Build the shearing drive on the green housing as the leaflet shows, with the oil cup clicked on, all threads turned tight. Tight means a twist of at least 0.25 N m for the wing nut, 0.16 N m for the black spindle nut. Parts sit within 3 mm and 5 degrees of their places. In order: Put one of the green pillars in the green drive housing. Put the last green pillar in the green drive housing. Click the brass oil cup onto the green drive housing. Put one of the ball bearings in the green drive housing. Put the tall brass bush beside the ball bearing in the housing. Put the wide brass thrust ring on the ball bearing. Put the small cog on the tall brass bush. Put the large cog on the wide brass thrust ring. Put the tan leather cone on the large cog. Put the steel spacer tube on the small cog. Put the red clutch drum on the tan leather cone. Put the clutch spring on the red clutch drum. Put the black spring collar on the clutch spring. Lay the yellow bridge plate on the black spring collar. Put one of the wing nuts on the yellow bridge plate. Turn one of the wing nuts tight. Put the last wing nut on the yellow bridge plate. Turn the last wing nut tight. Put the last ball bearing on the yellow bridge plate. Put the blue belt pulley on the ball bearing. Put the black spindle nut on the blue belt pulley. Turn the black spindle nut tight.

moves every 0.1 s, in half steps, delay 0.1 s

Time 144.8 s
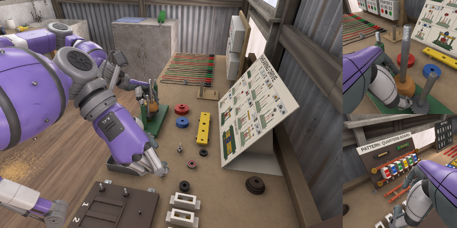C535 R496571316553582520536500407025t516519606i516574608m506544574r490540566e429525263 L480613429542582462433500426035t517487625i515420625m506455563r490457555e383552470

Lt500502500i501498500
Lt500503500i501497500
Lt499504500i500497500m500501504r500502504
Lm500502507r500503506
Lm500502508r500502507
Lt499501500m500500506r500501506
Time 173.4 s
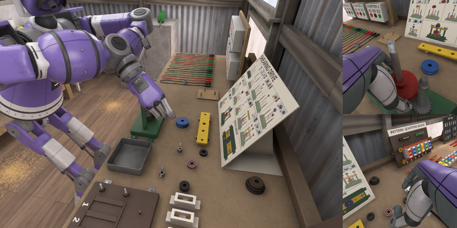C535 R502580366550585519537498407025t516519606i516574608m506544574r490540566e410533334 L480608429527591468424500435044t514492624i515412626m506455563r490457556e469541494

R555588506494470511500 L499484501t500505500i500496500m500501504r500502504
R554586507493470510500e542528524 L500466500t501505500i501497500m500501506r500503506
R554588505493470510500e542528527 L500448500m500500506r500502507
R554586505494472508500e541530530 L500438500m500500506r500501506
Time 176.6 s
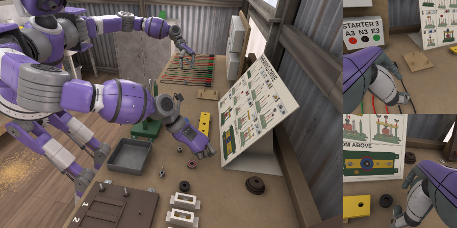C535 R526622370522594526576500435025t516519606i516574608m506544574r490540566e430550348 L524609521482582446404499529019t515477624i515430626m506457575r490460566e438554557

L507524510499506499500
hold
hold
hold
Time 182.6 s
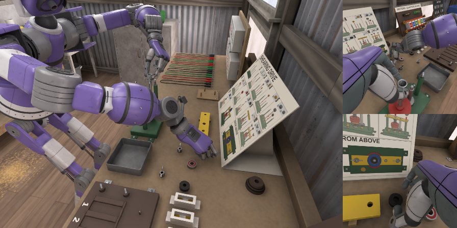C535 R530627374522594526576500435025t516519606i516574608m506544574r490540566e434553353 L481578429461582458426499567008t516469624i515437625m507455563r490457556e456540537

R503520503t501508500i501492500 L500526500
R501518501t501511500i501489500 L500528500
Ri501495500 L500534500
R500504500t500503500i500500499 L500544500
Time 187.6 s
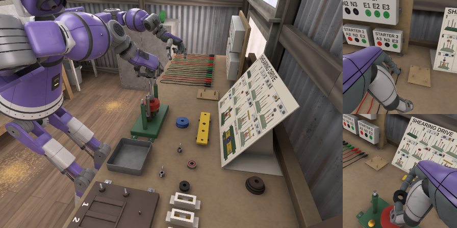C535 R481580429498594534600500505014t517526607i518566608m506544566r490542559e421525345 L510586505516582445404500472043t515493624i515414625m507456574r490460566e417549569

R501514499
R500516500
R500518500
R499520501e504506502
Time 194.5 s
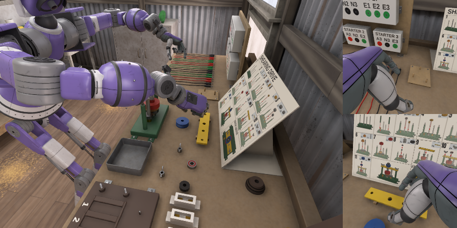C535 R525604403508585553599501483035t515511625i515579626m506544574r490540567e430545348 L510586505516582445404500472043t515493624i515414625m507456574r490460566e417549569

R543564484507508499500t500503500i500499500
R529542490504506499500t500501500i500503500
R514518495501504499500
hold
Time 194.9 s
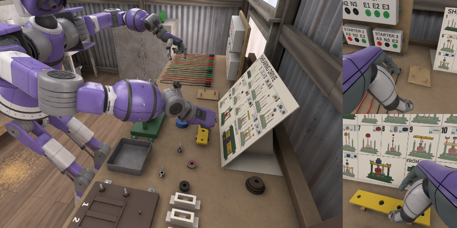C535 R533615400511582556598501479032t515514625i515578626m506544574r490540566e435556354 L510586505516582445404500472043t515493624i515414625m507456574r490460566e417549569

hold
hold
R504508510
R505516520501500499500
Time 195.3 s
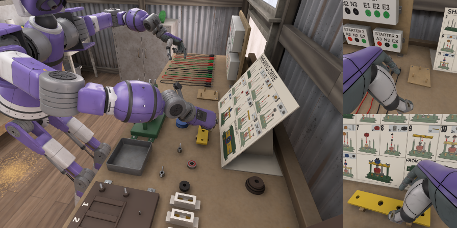C535 R533615400512582556598500478032t515514625i515579626m506544574r490540566e435557355 L510586505516582445404500472043t515493624i515414625m507456574r490460566e417549569

R507526531
R509532533
R508532529
R505526514t500503500i500497500
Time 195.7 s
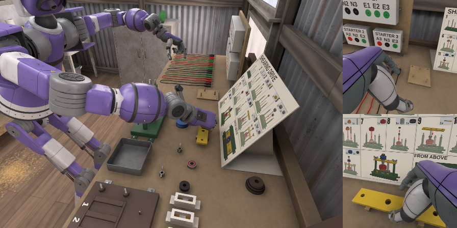C535 R535621406512582556598500478032t515514625i515579626m506544574r490540566e438559359 L510586505516582445404500472043t515493624i515414625m507456574r490460566e417549569

R501522504t500509500i500492500
R500516500t500502500i500497500
R500512500t500508499i500493499m500500499
Rt500514497i501487497m500500497r500500497
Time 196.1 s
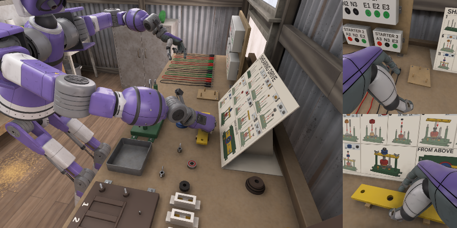C535 R535625408512582556598500478026t515518625i515574626m506544574r490540566e439562362 L510586505516582445404500472043t515493624i515414625m507456574r490460566e417549569

Rt501523495i502479495
Rt501521495m500500497r500500497
Rt502523494i503479494m500500497r500500497
Rm500500497
Rm500500497r500500497
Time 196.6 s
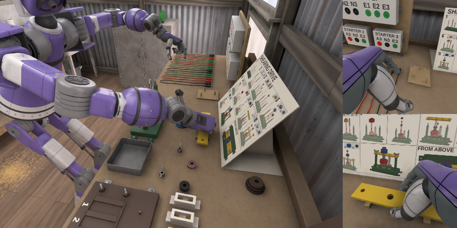C535 R536625408512582556598500478021t515522624i515571625m506544569r490540561e439563362 L510586505516582445404500472043t515493624i515414625m507456574r490460566e417549569

Ri503478494m500500497r500501497
hold
Rm500500497r500501498
R500498500
R500490500m500501498r500501498
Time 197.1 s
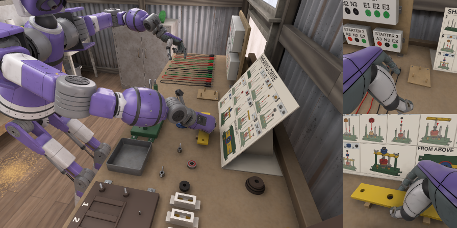C535 R536625407513582556598500478020t515522624i516571625m506544565r490541558e439563362 L510586505516582445404500472043t515493624i515414625m507456574r490460566e417549569

R499478501
R494456503
R484436504
R470414506
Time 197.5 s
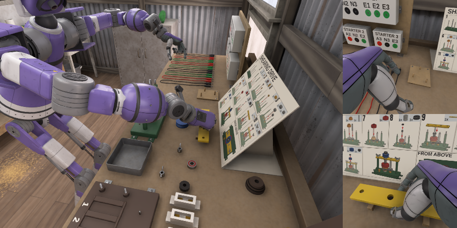C535 R535620408512582556598500478021t514522624i516571625m506545563r490542556e438560360 L511586505516582445404500472043t515493624i515414625m507456574r490460566e417549569

R456404511e476418460
R449400512e470422459
R447402514e466430463
R447400514t505522494m500500499r500501500
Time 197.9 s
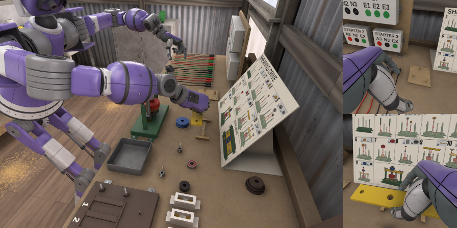C535 R526601410513582556597500478021t514522624i516571625m506545563r490542556e434545353 L510586505516582445404500472043t515493624i515414625m507456574r490460566e417549569

R446404515
R437412518
R426420520
R413438524
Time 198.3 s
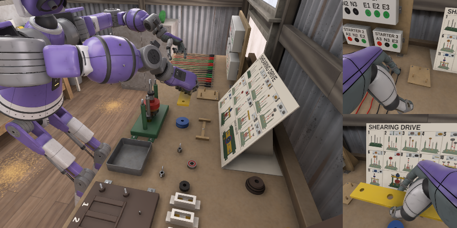C535 R514583413513582556597500478021t516522624i516571625m506545563r490543556e426534346 L510586505516582445404500472043t515493624i515414625m507456574r490460566e417549569

R404456526e454470472
R399478529e457478474
R397490530e463488478
R401498529e470500479
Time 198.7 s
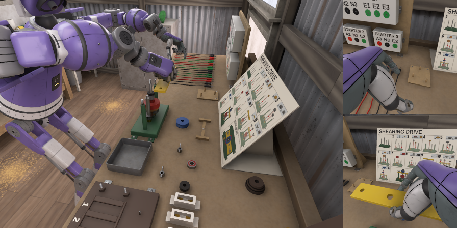C535 R494575419513582556597499478021t516522624i516571625m506545563r490543556e417527340 L510586505516582445404500472043t515493624i515414625m507456574r490460566e417549569

R414498525500498500500e475502482
R446512518e489504491
R481520509e503508500
R503516503e506508500
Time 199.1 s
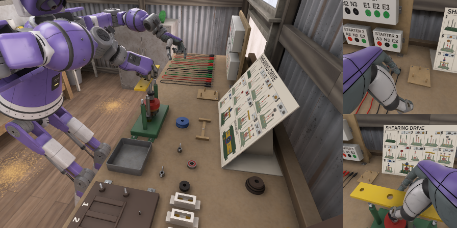C535 R479577424513582556598499478021t516522624i516571625m506545563r490543556e412528336 L510586505516582445404500472043t515493624i515414625m507456574r490460566e417549569

Re503504500
hold
hold
R499500499499500501500
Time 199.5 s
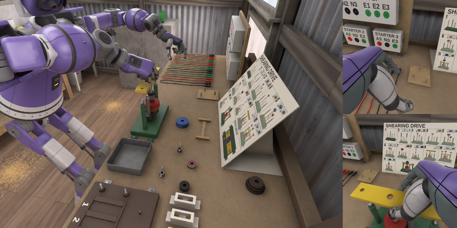C535 R480578424513582556598500478021t516522624i516571625m506545563r490543556e413529337 L510586505516582445404500472043t515493624i515414625m507456574r490460566e417549569

R499504496494502503500
R499510496
R499514499
R499520499
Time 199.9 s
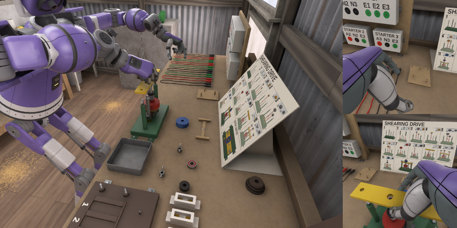C535 R480580423512583554597500478021t516522624i516571625m506545563r490543556e413529337 L510586505516582445404500472043t515493624i515414625m507456574r490460566e417549569

R500522500
R500526500
R499526501
R499522499e504510502
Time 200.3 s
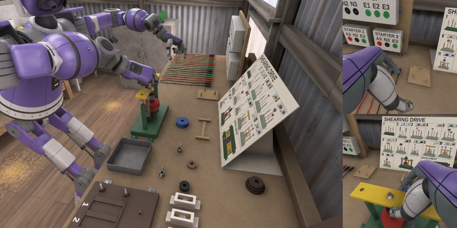C535 R480585423512583554597500477021t516522624i516571625m506545563r490543556e414532337 L510586505516582445404500472043t515493624i515414625m507456574r490460566e417549569

R499516499e501506499
R500512500e501504499
R500514500e503508500
R499516499e501510499
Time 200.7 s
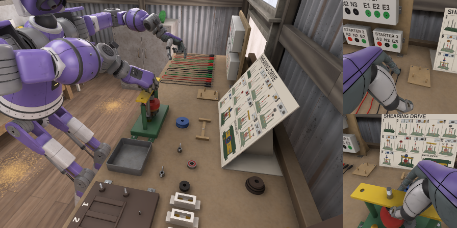C535 R480589423512583554597500478021t516522624i516571625m506545563r490543556e415534337 L510586505516582445404500472043t515493624i515414625m507456574r490460566e417549569

R499514499e501510499
R500512500e503508500
R500512500e503508500
Re500502500
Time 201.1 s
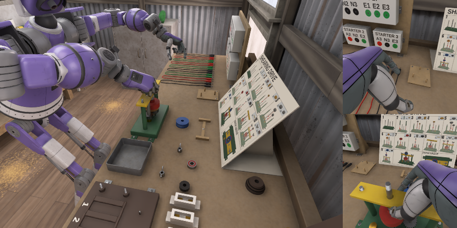C535 R480593423512583554597500478021t516522624i516571625m506545563r490543556e416536337 L510586505516582445404500472043t515493624i515414625m507456574r490460566e417549569

hold
R497498500
hold
R500500500t502517496i501483495
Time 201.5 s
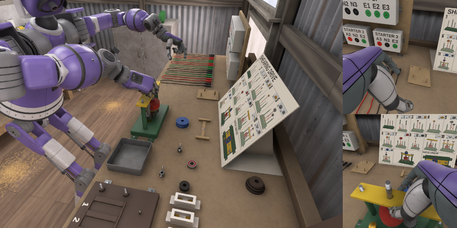C535 R480593423512583554597500478021t516522624i516571625m506545563r490543556e416537337 L510586505516582445404500472043t515493624i515414625m507456574r490460566e417550569

Rt501506499i500494499
Rt500499500i500501500
Rt500499500i501501500
Rt500499500i501502500
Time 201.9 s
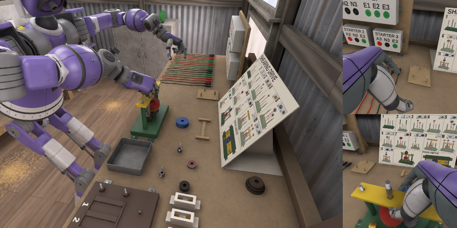C535 R480594423512583554597500478024t516520624i515573625m506545563r490543556e416537337 L510586505516582445404500472043t515493624i515414625m507456574r490460566e417550569

Rt501498500i501502500
Rt500495500i500504500m500500502r500499501
Rm500499506r500499505
Rt499497500m500498507r500497507
Ri499501500m500499507r500498507
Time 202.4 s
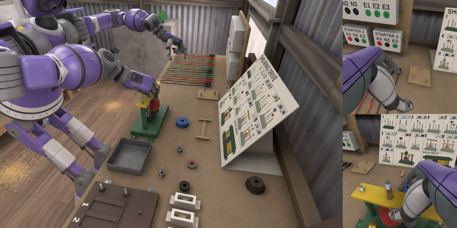C535 R480593423512583554597500478029t516516624i516577625m506544565r490542557e416537337 L510586505516582445404500472043t515493624i515414625m507456574r490460566e417550569

Rm500500506r500499505
Rr500500503
hold
Rt500501500m500500501
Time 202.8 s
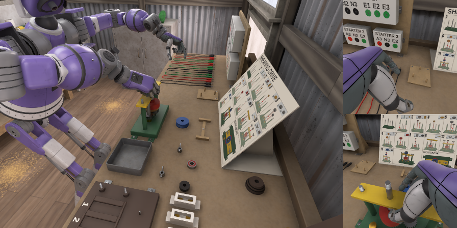C535 R480593423512583554597500477030t515515624i515578625m506543573r490540565e416537337 L510586505516582445404500472043t515493624i515414625m507456574r490460566e417550569

R499500499
R496494487
R494486470
R492468456
R495452447499500501500t500503500i500497500
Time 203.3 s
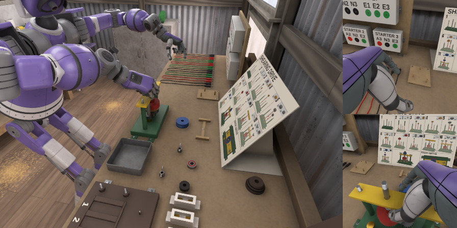C535 R479592420512583554597500477030t515516624i515578625m506543574r490540566e413536335 L510586506516582445404500472043t515493624i515414625m507456574r490460566e417550569

R514444435491500503500t500508500i500492500
R537448425484502504500t500503500i500498500e468458495
R555464416479502506500t500510499i501491499m500500499r500500499e487462504
R565480409476502506500t500502500i500496500m500500501r500500501e503474509
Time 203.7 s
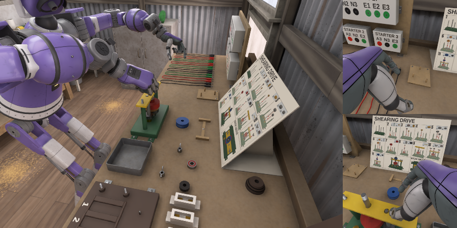C535 R481582407512586550597500477022t515521624i515572625m506543574r490540566e404530331 L510586505516582445404500472043t515493624i515414625m507456574r490460566e417549569

R568500409476502506500t500504500e517488512
R568510409473504506500t500502500i500498500m500500501r500500501e525492515
R561538419471504508500t500512497i501489497m500500498r500500498e533498518
R552564430470504506500t500501500i500499500m500501500r500500499
